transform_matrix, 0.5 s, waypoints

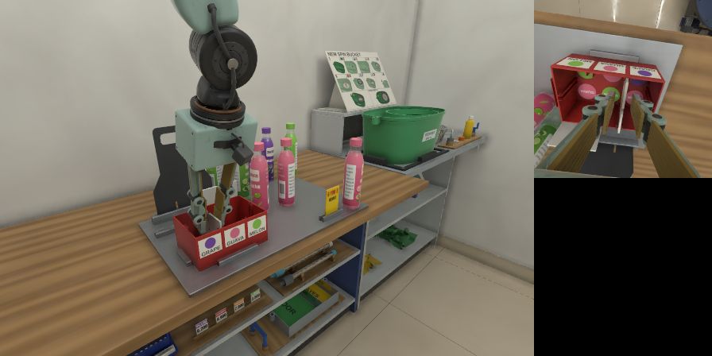R 381 -547 90, 32 0 -95, 1 100 0, 32. Camera -124 -317 383, 74 -57 -35, -62 -79 -3
matrix: -0.947 0.006 0.322 0.381 0.004 1.000 -0.005 -0.547 -0.322 -0.003 -0.947 0.090; gripper: 0.032

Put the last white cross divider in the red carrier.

matrix: -0.947 0.005 0.321 0.382 0.004 1.000 -0.005 -0.547 -0.321 -0.003 -0.947 0.125; gripper: 0.035
